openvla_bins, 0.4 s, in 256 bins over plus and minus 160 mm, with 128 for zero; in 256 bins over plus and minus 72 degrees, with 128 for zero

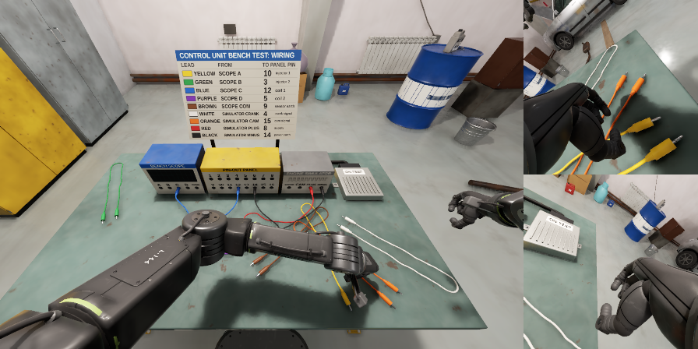R 486 109 473, -5 68 74, 50 -62 60, 13, tips 14 21 90, 14 58 92, 6 36 62, -8 34 55, -18 33 50. L 266 286 513, 2 74 67, -96 20 -19, 12, tips 14 -22 90, 14 -57 91, 5 -36 62, -8 -34 56, -18 -33 50. Base. Head 0 46. Camera 604, 0 -69 -72

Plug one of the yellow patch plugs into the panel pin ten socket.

128 128 128 128 128 128 42 128 128 128 128 128 128 128 128 128 128 128 128 128 128 128 109 152 120 128 129 129 39 128 128 128 128 128 128 128 128 128 128 128 128 128 128 128 128 128 128 128 128
